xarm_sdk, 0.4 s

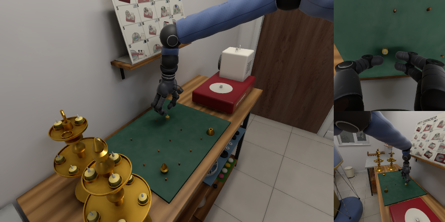R 858 -430 857, 10 3 -99, 19 98 5, 26, tips 0 -25 159, 15 24 161, -15 24 161. Base. Camera 421 186 1373, 47 -67 -57, -84 -55 -5
arm.set_servo_cartesian([857.9, -429.7, 856.8, 177.0, 5.5, 168.8])
arm.set_gripper_position(146)
arm.move_thumb(0.0, -25.0, 158.6)
arm.move_index(15.2, 23.8, 160.6)
arm.move_middle(-15.2, 23.7, 160.6)
base.move(0.0, 0.0, 0.0)

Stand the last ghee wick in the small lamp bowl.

arm.set_servo_cartesian([859.7, -441.4, 832.8, 177.0, 5.9, 165.8])
arm.set_gripper_position(148)
arm.move_thumb(0.0, -24.6, 158.7)
arm.move_index(15.2, 23.9, 160.5)
arm.move_middle(-15.2, 23.8, 160.5)
